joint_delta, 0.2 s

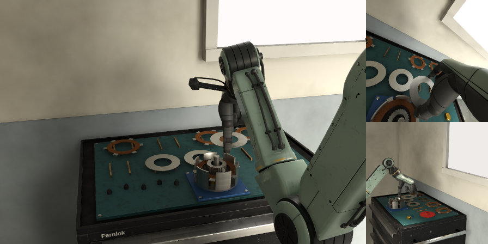R joints 1 14 121 -19 -101 22, 602 -62 98, 2 -1 -100, 84 -54 2, 64, tips 20 -1 149, 19 111 150, 8 53 82, -13 50 73. Torso joints 747. Base. Camera -142 362 476, 87 -34 -37, -37 -93 0

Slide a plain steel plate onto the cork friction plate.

R441483551447441543485t500506501i500495501m500500500r500500500 B500500500
